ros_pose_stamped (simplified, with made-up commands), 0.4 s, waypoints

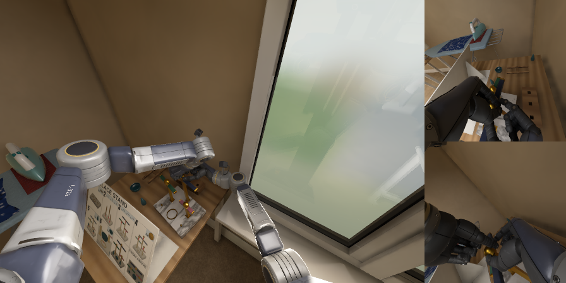R 575 160 980, -25 95 -21, 97 26 0, 18, tips 14 20 125, 15 63 127, 6 44 75, -10 40 66, -21 39 59. L 575 167 988, 27 -7 -96, 1 -100 7, 0, tips 15 -35 124, 17 -46 124, 6 -44 74, -10 -40 66, -22 -39 60. Base. Head 4 39. Camera 121 6 1544, 77 6 -64, 7 -100 0
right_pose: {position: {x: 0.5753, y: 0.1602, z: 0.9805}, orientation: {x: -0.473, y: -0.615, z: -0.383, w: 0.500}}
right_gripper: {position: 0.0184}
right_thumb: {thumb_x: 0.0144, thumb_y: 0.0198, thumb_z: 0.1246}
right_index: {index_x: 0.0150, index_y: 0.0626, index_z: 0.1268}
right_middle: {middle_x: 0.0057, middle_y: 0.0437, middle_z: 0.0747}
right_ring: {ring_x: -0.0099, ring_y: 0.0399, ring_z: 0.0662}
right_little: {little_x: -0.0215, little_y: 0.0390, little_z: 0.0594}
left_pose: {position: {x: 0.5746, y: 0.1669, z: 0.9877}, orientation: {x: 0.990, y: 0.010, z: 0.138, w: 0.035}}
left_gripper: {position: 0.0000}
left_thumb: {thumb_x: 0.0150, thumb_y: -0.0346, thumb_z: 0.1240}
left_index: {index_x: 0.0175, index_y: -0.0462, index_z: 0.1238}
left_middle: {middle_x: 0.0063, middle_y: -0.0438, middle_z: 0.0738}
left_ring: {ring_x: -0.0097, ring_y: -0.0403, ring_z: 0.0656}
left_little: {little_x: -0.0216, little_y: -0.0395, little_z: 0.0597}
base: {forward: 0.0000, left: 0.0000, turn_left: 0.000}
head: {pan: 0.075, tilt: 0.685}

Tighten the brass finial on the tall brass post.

right_pose: {position: {x: 0.5751, y: 0.1602, z: 0.9806}, orientation: {x: -0.473, y: -0.616, z: -0.383, w: 0.500}}
right_gripper: {position: 0.0020}
right_thumb: {thumb_x: 0.0154, thumb_y: 0.0262, thumb_z: 0.1236}
right_index: {index_x: 0.0172, index_y: 0.0511, index_z: 0.1244}
right_middle: {middle_x: 0.0067, middle_y: 0.0437, middle_z: 0.0727}
right_ring: {ring_x: -0.0099, ring_y: 0.0399, ring_z: 0.0652}
right_little: {little_x: -0.0215, little_y: 0.0390, little_z: 0.0584}
left_pose: {position: {x: 0.5738, y: 0.1671, z: 0.9878}, orientation: {x: 0.990, y: 0.010, z: 0.137, w: 0.035}}
left_thumb: {thumb_x: 0.0190, thumb_y: -0.0713, thumb_z: 0.1054}
left_index: {index_x: 0.0235, index_y: -0.0182, index_z: 0.1038}
left_middle: {middle_x: 0.0063, middle_y: -0.0438, middle_z: 0.0685}
left_ring: {ring_x: -0.0097, ring_y: -0.0403, ring_z: 0.0603}
left_little: {little_x: -0.0207, little_y: -0.0405, little_z: 0.0556}
